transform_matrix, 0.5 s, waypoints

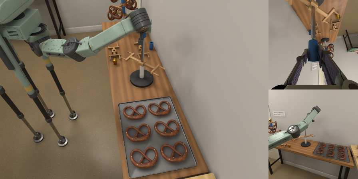R 837 -1 363, 0 78 -63, -100 1 1, 28. Base. Camera 895 -870 871, -8 66 -74, 99 12 0
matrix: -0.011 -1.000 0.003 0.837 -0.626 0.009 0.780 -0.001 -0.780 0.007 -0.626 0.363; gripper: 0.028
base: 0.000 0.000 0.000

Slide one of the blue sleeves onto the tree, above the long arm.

matrix: -0.012 -1.000 0.003 0.836 -0.624 0.010 0.782 -0.001 -0.781 0.008 -0.624 0.256; gripper: 0.024
